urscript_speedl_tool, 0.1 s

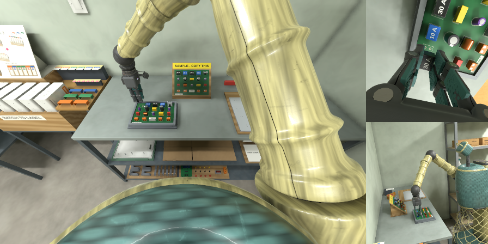R -256 463 583, 1 100 0, 0 0 -100, 21. Base. Camera 554, 0 76 65, 100 0 0

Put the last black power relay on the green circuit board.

speedl(in_tool([0.000, -0.002, 0.057, 0.00, 0.00, 0.00]), a=5)
rq_move(254)
set_base([0.000, 0.000, 0.00])
